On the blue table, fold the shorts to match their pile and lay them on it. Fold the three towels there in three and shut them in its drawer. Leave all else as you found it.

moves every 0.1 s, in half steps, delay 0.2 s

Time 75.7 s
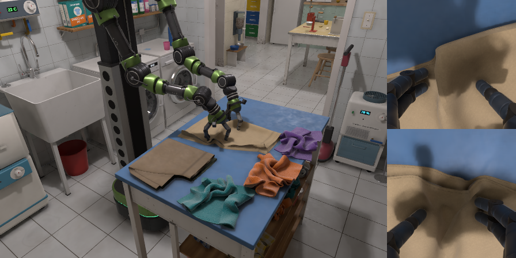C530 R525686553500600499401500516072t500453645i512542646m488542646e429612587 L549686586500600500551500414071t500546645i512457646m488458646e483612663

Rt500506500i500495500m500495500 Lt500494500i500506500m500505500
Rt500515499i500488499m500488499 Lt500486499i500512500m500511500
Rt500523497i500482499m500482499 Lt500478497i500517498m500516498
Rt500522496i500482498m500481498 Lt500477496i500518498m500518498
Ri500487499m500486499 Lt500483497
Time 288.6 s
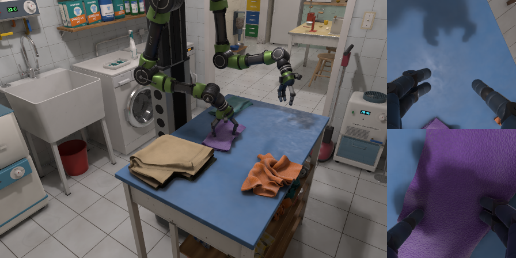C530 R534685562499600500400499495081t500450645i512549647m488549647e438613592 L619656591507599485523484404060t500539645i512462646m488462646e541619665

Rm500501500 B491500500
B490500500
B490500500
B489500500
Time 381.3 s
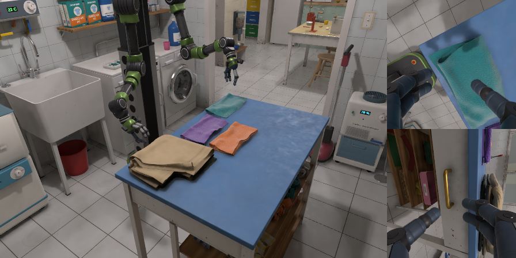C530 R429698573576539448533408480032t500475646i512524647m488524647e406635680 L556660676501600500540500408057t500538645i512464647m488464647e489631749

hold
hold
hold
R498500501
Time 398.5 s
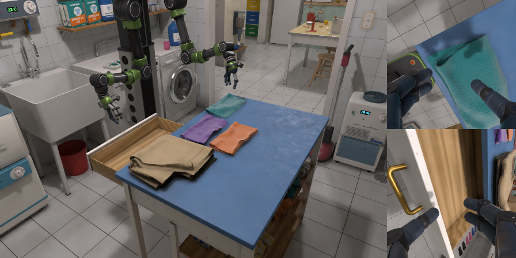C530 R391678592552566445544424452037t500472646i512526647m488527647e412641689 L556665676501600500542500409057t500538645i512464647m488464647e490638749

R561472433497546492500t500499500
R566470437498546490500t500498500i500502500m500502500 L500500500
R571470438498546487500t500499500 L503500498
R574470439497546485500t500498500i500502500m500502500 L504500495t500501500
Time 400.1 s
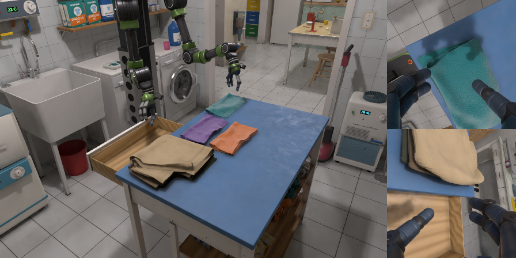C530 R443662560497561420459427446051t500465646i512534647m488534647e408642671 L560667671500600500543500410061t500540645i512462647m488462647e493636745

R611496516513538474500t500499500 L513502484i500499500m500499500
R614496523513538474500t500498500i500502500m500502500 L513504484t500501500i500498500m500498500
R614498530513536474500 L513502484
R613496536513536474500t500498500i500502500m500502500 L513502484t500501500
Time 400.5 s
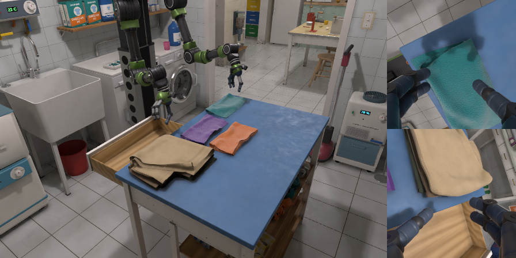C530 R459662561490566426440436451054t500464646i512535647m488535647e412641666 L562667669500600500543500410062t500540645i512461646m488461646e495635743

R609496541516534474500t500499500 L512502486
R608498547518532477500t500499500i500502500 L512502486t500501500
R608500554521530478500t500499500m500501500 L511500488
R609502558521528478500t500498500m500502500 L511500488t500501500i500499500m500499500
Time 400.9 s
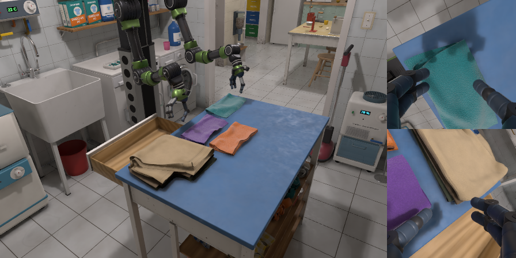C530 R477662566485574434423450461057t500462646i512536647m488537647e419640661 L565668666500600500543500410064t500541645i512460646m488460646e497634741

R608504564521528478500i500501500 L509502489
R607506569521528478500i500502500 L509502489t500501500
R603504574523528477500t500499500m500501500 L508500490i500499500m500499500
R599504580523528477500t500499500m500502500 L508500490
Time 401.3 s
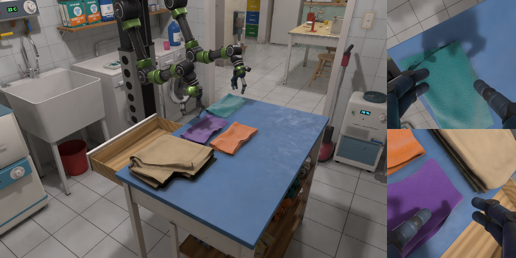C530 R498663578484584447411465471060t500461646i512538647m488538647e429637657 L567668663500600500543500410065t500542645i512459646m488459646e499632739

R594504583524526478500t500499500 L506500491
R590504584526526482500t500498500i500501500 L507500493t500501500
R585504587527524483500 L505500494
R583504588529522485500i500502500m500501500 L505500494
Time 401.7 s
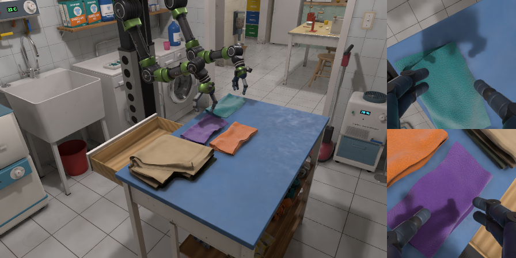C530 R512664589487591459404478481062t500460646i512539647m488540647e434635657 L568669662500600500543500410066t500542645i512459646m488459646e500631738

R581504592529522485500 L505500494
R581504592529522485500t500499500i500502500m500502500 L505500494i500499500m500499500
R580504593529522485500 L504500495
R577504593527520486500t500499500 L502500496
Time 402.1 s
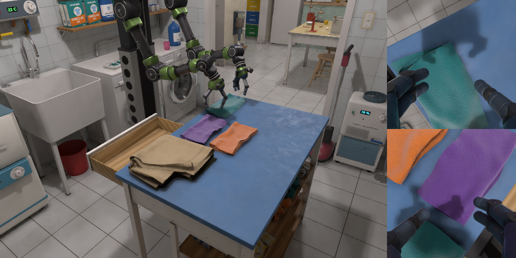C530 R528665606491597478401489493065t500458646i512541647m488541647e442632658 L570669660501600500543500410067t500543645i512459646m488459646e501630736

R570502590525520487500t500499500 L502500496
R562502581522518487500
R549500566519514489500 L500498497
R534502549514510492500
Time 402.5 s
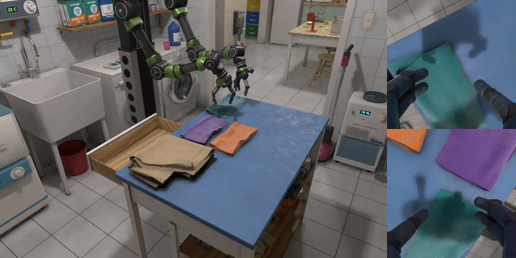C530 R539666619496600492400496502067t500457646i512541647m488542647e446631659 L570669659500600500543500410067t500543645i512458646m488458646e502630736

R519500531508506494500
hold
hold
hold
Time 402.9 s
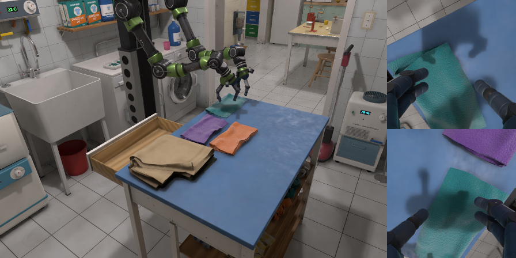C530 R545667627500600500400500508067t500457646i512541647m488542647e449630661 L570669659500600500543500410067t500543645i512458646m488458646e502629735

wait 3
R497500500
hold
hold
R498502501501500502500t500499500i500502500m500501500 L497502502t500501500
R498508504500498503500t500497500i500503500m500503500 L496506501503500500500i500499500m500499500
R502516506501498504500 L493512500504502502500
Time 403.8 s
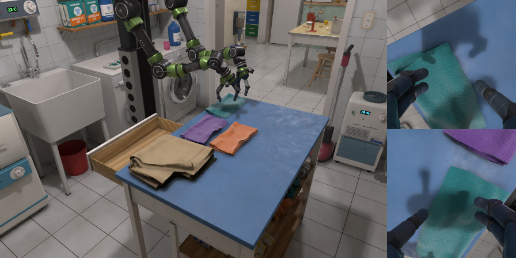C530 R545667627500600500400500508067t500457646i512541647m488542647e449630661 L570669659500600500543500410067t500543645i512458646m488458646e502629735

R503524508499498506500t500496500i500504500m500504500 L492518499507502503500t500501500i500498500m500498500
R504528509500498507500i500503500 L492524499508502504500
R504534509500496507500t500497500i500504500m500504500 L492526499509502503500t500502500
R503534508500496507500 L492528499509502503500t500501500
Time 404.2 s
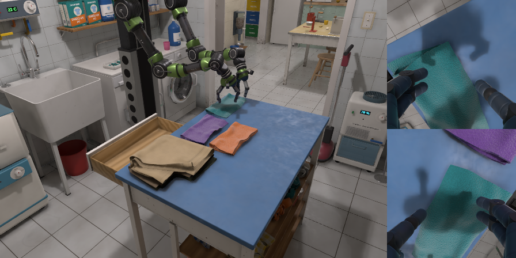C530 R545671628497600500400497507075t500453646i512546647m488546647e450630661 L569672659499600503542503409070t500544645i512457646m488457646e502629734

R503536508500496507500t500497500i500503500m500503500 L492530499509502503500t500501500i500499500m500499500
R502536506500496507500t500497500 L493532500511502505500
R502538506500496507500t500497500i500503500m500503500 L494532499509502506500t500501500i500499500m500499500
R501538504500496507500 L496532498508502504500
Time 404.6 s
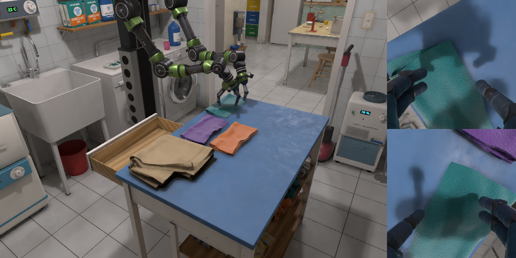C530 R546676629493600500400493505081t500451646i512548647m488548647e451629661 L568677659497600508541509409071t500545645i512456646m488456646e503628733

R500536503 L497534500507502503500
R500534503 L497532500
R498530501501500502500 L498528501
R497524502 L498524501
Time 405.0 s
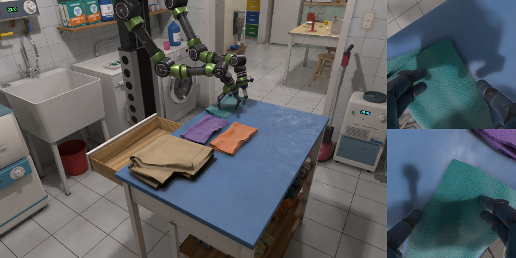C530 R546683630489599500401489503085t500448646i512551647m488551647e454627661 L568683658495599514540515409073t500546645i512456646m488456646e505626730

R498516501500500500500 L498518501
R498512501
hold
Rt500499500
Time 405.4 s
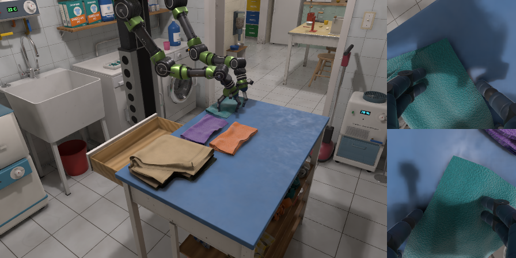C530 R546686630489599500401489503085t500449646i512551647m488551647e454627660 L568686658495599513540514409072t500545645i512455646m488455646e505626730

Lt500502500
Ri500500499 Lt500502501i500499500m500499500
Rt500498500
R496506501t500503500i500498500m500497500 L498508504t500500501i500502500m500502500
R493506500t500511500i500492501m500491501 L497510507i500503500m500503500
R491506501500500503500t500522498i500484500m500483500 L496510508504500502500t500499500i500501500m500501500
R490506502t500533494i500475498m500474498 L495510511t500488499i500508500m500509500
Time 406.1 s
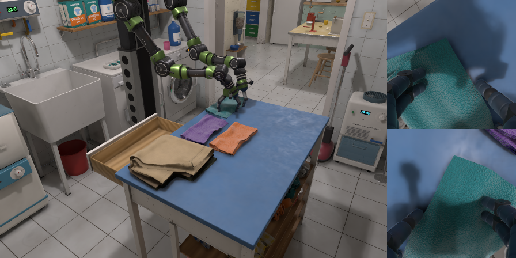C530 R546686630489599500401489503081t500451645i512550646m488550646e454627660 L568686658495599512540513409071t500544645i512456646m488456646e505626730

R490504502500500503500t500530492i500473496m500472496 L494510512507500503500t500476496i500518498m500518498
R491504501500500503500t500519494i500478496m500477496 L492510513t500463490i500527495m500527495
R491504501t500506499i500489498m500488498 L494506512507500503500t500468489i500527494m500527494
R491502501500500503500t500490504i500504501m500503501 L496502508504500502500t500482495i500519496m500520496
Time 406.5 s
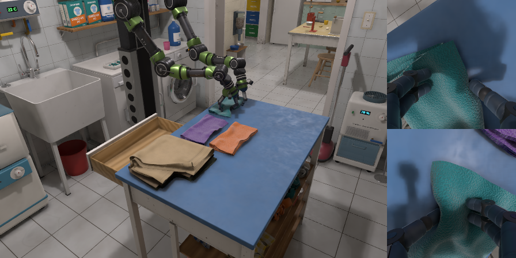C530 R545686630487599500401487503025t500484639i512526644m488527644e454627661 L568686659495599514540515409044t500528643i512467645m488467645e504626731

R490502502t500481506i500511503m500511503 L496502508504500502500t500495500i500508499m500510499
R488504501501500504500t500478505i500516503m500516503 Lt500509505i500496502m500497502
R487504502t500486503i500511503m500512503 L496502508504500502500t500519507i500488504m500489503
R488502501501500504500t500494501i500508502m500509502 L495502511t500521506i500485504m500486503
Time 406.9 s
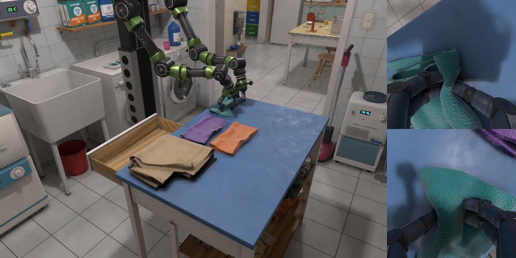C530 R544686630486599500401486503042t500470644i512530645m488529645e453628661 L567687660493598516540518410011t500511639i512483643m488483643e505626731

R488504501t500499501i500501501m500503501 L495502511504500502500t500514504i500489504m500489503
R490506502501500504500t500503500i500497500m500498500 L495504511504500502500i500492502m500492502
R488506501501500504500t500514497i500489498m500489498 L496506508506500501500t500500501i500501501m500501501
R487506502500500507500t500526492i500480495m500480495 L496508508507500503500t500493499i500507499m500507499
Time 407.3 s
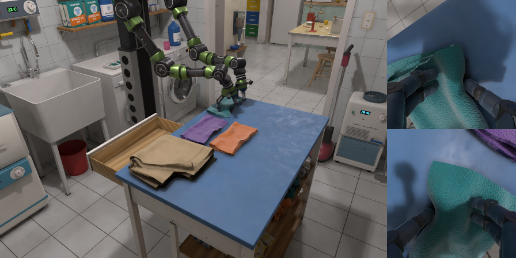C530 R543686630484599500401484503052t500465645i512535647m488534647e453628661 L567686661493598518539519410039t500527645i512471647m488471646e505626730

R488504501500500507500t500533487i500473492m500473492 L495508511507500503500t500484496i500515497m500514497
R491502501500500507500t500523491i500478494m500478494 L494508512508500504500t500475490i500521493m500521493
R491502501500500507500t500511497i500487497m500485497 L495504511507500503500t500475489i500522492m500522493
R491502501500500507500t500504502i500493500m500491499 L497502509508500504500t500485494i500515495m500515495
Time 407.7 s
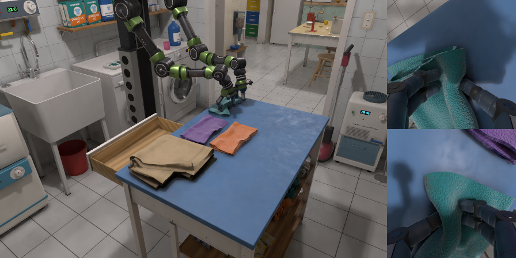C530 R541686630481598501402481502008t500492637i512516642m488517643e453628661 L566686662492597521539522411021t500517642i512479645m488479645e505626730

R488502501500500507500t500501502i500496500m500494499 L497502509508500504500t500492498i500510498m500511498
R487504502500500510500t500500502i500498500m500495499 L497502509509500503500t500494500i500508499m500508499
R486504500500500510500m500496500 L495502511509500503500t500490497i500511497m500511497
R487504499499500513500t500501501i500499500 L495502511
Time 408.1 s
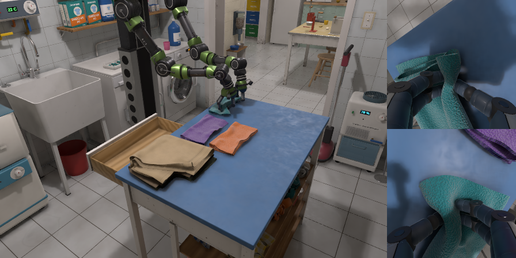C530 R540686630477597501403477502008t500489641i512514644m488515644e455627660 L566686663489596525538527412008t500510641i512486644m488485645e506624728

R487504499501500512500t500508498i500494499m500492498 L496502512t500486494i500514495m500515494
R487502499t500514494i500490497m500488496 L496502512503500500500
R486502500t500522488i500483493m500482492 L496502512t500480490i500519492m500520492
R484502499t500523487i500483492m500481491 L496502512t500478488i500520491m500521490
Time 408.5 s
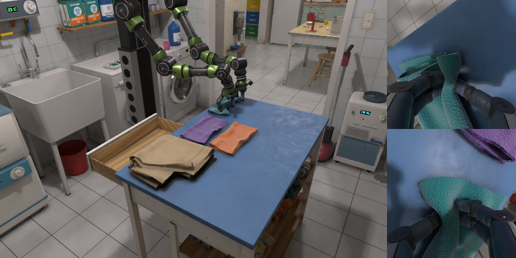C530 R539686631471596501404471502007t500489642i512512644m488513644e457625660 L565686664488595528538530413006t500510641i512487645m488486645e506624728

R486502498t500522488i500484493m500481492 Li500520491m500521490
Rt500523488i500484493 L498502511
R491502497t500523487i500483492m500481491 Lm500521490
Rt500524487
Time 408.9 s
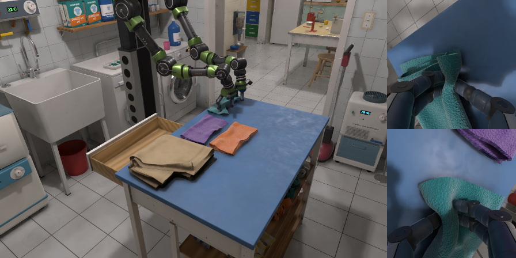C530 R538686631471596501404471502005t500489642i512510644m488512644e456626660 L565686664488595528538530413006t500510641i512487645m488487645e506624728

Rm500480491
Lt500477488
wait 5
R492496496499500498500 L501496509497500500500
R491488497499500496500 L499488508494500499500
R490478500500502490500 L497478509489500498500i500521490
R488468501501502487500 L492468510485500496500
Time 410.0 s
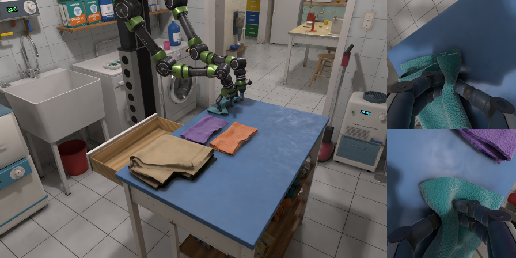C530 R538685631471596501404471502004t500489642i512510643m488512644e455626660 L564685665488596527538529412005t500510641i512487645m488487645e505625729

R487460502501500484500i500483492 L492460513484500494500
R483456504501500484500 L490454514483500493500t500477487
R482454505500500483500 L487454516484500494500
R479454505500500483500t500525486 L484454519484502494500
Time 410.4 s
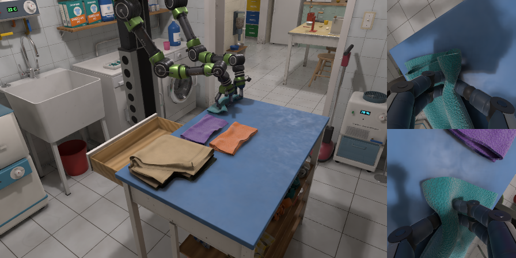C530 R537680632479598502402479502004t500489642i512510643m488512644e450629662 L563680665491598518539521410006t500510641i512487645m488487645e502629734

R476454507501498484500 L482454520485502496500m500521490
R474454508501498484500 L479456522485502496500
R472460509501498487500 L480460524488500496500
R474464508501500487500 L480464524488500496500m500521490
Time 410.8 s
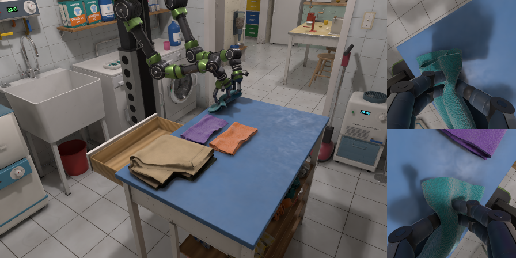C530 R535673633487599503401487502004t500489642i512509643m488511644e446632663 L561673667494599511539512409006t500510642i512487645m488487645e499632738

R476472507500500490500 L485472520491500497500
R481478504500500493500 L488480518493500497500
R486486500499500496500 L495488513
hold
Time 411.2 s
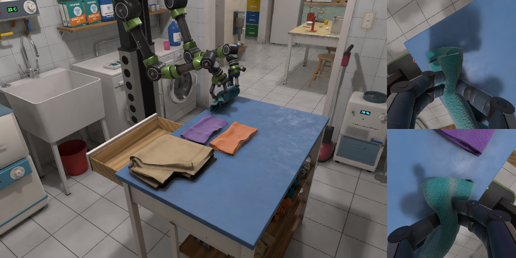C530 R531668635495600503400495501004t500488642i512509643m488511644e439635665 L557668670496600503539505408006t500510642i512488645m488488645e494635743

hold
L500498507
hold
hold
hold
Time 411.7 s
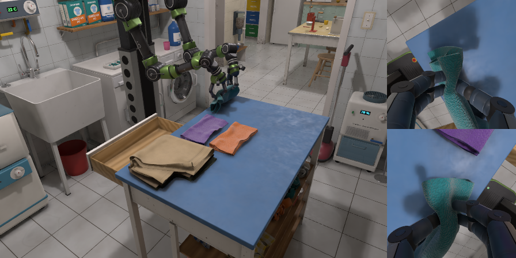C530 R531667636496600503400496501004t500488643i512509643m488511644e439635665 L557667670496600503539504408006t500511642i512488645m488488645e494635744

hold
R491494497 L499494508
R487488499 L494488509500502500500
R481480501 L486480512
R478472503 L480474514
R473466504500498500500 L476468514500502500500
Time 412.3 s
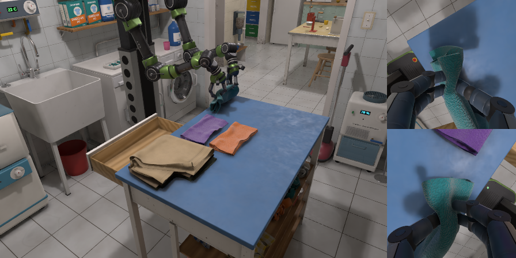C530 R530666636496600503400496501004t500488643i512509643m488511644e438636665 L556666670496600503538504408006t500511642i512488645m488488645e493635744

R470462506 L473462517
R470460506 L471460515500504500500
R470460506 L470460516
R470462506 L471462515
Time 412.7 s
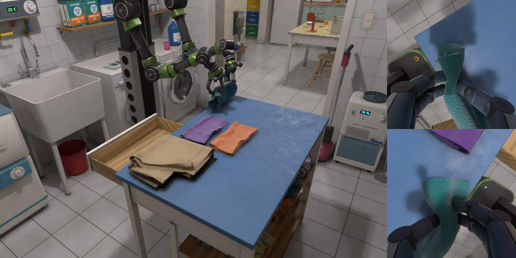C530 R527661637496600503400496500004t500488643i512509643m488511644e437636666 L552661672496600503537504407006t500510642i512488645m488488645e492636745

R473466504 L474466516502502499500
R478472503500498500500 L479472512
R482480503 L485480510500502500500
R488488501 L491486508500502500500
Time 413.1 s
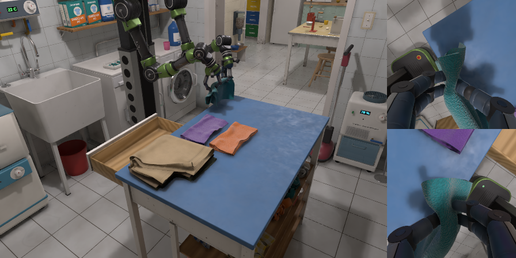C530 R523655638496600503400496500004t500488643i512509643m488511644e435637666 L547655673496600503536504407006t500510642i512488645m488488645e490637746

hold
hold
R496496498
hold
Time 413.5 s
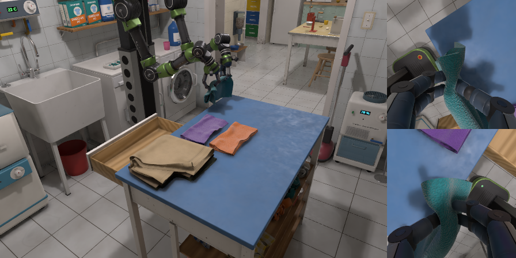C530 R521653639496600503400496499004t500488643i512509643m488511644e435637666 L546653674496600503535504406005t500510642i512488645m488488645e490637746

hold
hold
B500498500
B498492500
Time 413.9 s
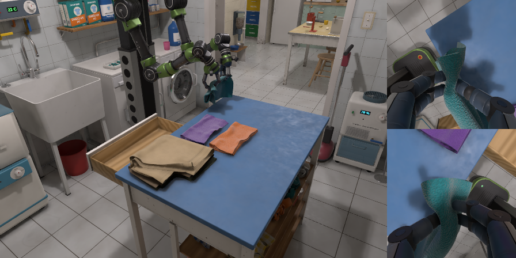C530 R521653639496600503400496499004t500488643i512509643m488511644e435637666 L546653674496600503535504406005t500510642i512488645m488488645e490637746

B495484500
B492475500
B490466500
B487458500
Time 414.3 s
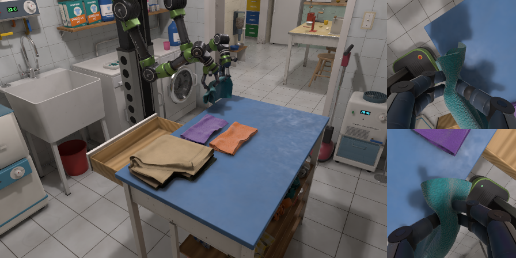C530 R517653636495600503400495499004t500488642i512509643m488511644e430637662 L542653671496600502535504406005t500510642i512488645m488488645e485637742

B485451500
B484445500
B483440500
B481436500
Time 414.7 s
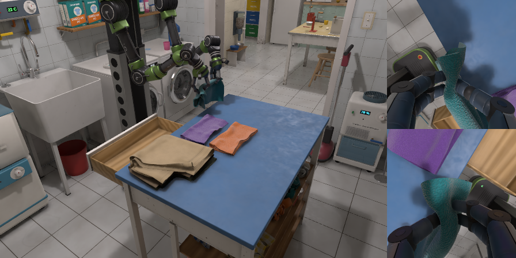C530 R501653622496600503400496499004t500488643i512509643m488511644e414637649 L525653658496600503535504406005t500510642i512488645m488488645e469637729

B480432500
B479430500
B479430500
B479431500
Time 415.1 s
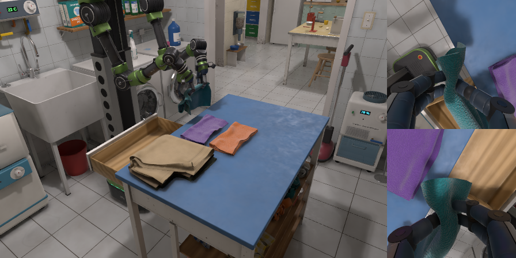C530 R478653604496600503400496499004t500488643i512509643m488511644e392637631 L502653639496600503535504406005t500510642i512488645m488488645e447637711

B480432500
B481434500
B482438500
B483444500
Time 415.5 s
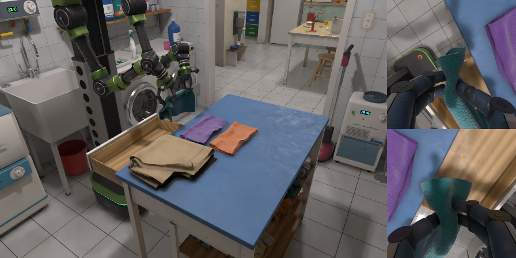C530 R458653588496600504400496499004t500488643i512509643m488511644e374637617 L482653623496600503535504406005t500510642i512488645m488488645e429637697

B484450500
B487456500
B489463500
B492472500
